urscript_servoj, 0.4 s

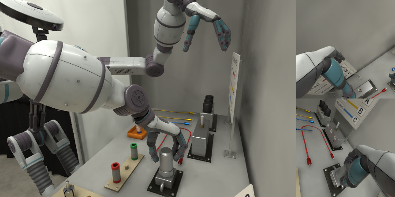R joints 139 32 -130 105 -103 28 -140, 745 -24 972, 0 -1 -100, 74 68 0, 48, tips 21 24 153, 30 92 154, 5 92 155. L joints 109 32 -40 90 52 -109 35, 819 204 1335, 0 0 -100, -100 0 0, 119, tips 22 14 152, 30 -130 154, 6 -130 154. Torso joints 459. Base. Camera 940 -489 1334, -46 84 -29, 88 47 -4
servoj([2.4176, 0.5625, -2.2615, 1.8344, -1.7911, 0.4843, -2.4487]) # right
rq_move(153) # right
set_thumb([0.021, 0.024, 0.153]) # right
set_index([0.030, 0.092, 0.154]) # right
set_middle([0.005, 0.092, 0.155]) # right
servoj([1.8943, 0.5565, -0.6897, 1.5719, 0.9001, -1.9015, 0.6060]) # left
rq_move(0) # left
set_thumb([0.022, 0.014, 0.152]) # left
set_index([0.030, -0.130, 0.154]) # left
set_middle([0.006, -0.130, 0.154]) # left
set_torso([0.459])
set_base([0.000, 0.000, 0.0000])

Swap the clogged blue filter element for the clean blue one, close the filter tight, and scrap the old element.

servoj([2.4131, 0.5655, -2.2599, 1.8309, -1.7752, 0.4780, -2.4653]) # right
rq_move(156) # right
set_thumb([0.021, 0.025, 0.153]) # right
set_index([0.030, 0.091, 0.154]) # right
set_middle([0.005, 0.090, 0.155]) # right
servoj([1.8923, 0.5568, -0.6905, 1.5719, 0.9000, -1.9015, 0.6058]) # left
set_base([0.000, 0.000, -0.0002])
